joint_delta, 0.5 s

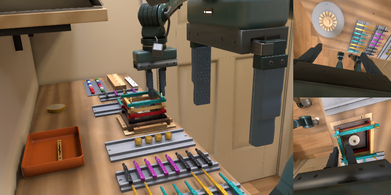R joints 101 51 -114 100 -85 74 -44, 466 -263 77, 0 0 -100, 100 2 0, 22. L joints 111 36 -110 81 -72 86 -138, 533 207 201, 0 0 -100, 0 -100 0, 110. Torso joints 366. Base. Camera 695 470 322, -25 -91 -32, -96 28 -6

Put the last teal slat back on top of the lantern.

R542520505409547550382500 B500500500
